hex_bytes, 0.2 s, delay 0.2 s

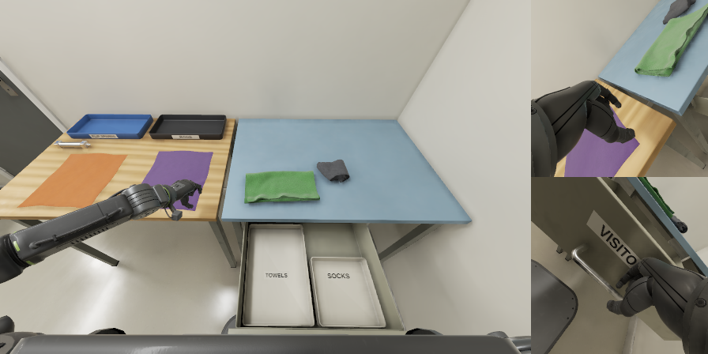R 177 763 -51, 0 100 5, -6 -5 100, 15, tips 12 20 104, 13 59 105, 6 36 62, -8 34 55, -18 33 50. L -241 549 362, 8 98 16, -38 18 -91, 28, tips 13 -12 105, 13 -67 105, 5 -36 63, -8 -34 56, -18 -33 50. Base. Head 0 50. Camera 834, 0 77 64, 100 0 0

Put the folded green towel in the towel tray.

7AF7F263380C80F635D1980080080080080080080080080080080080080080080086979583C80B8206AEA86800800800800800800800800800800800800800800800800800800800800
